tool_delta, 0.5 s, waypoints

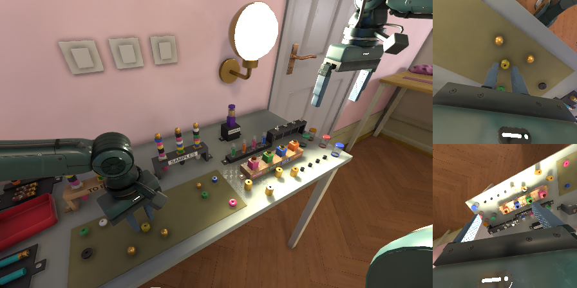R 303 176 436, 0 100 0, -96 0 -30, 110. L -178 406 242, 0 100 1, -67 1 -74, 27. Base. Camera 1208, 0 59 81, 100 0 0

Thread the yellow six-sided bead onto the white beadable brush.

L500501524500500503500 B500500500
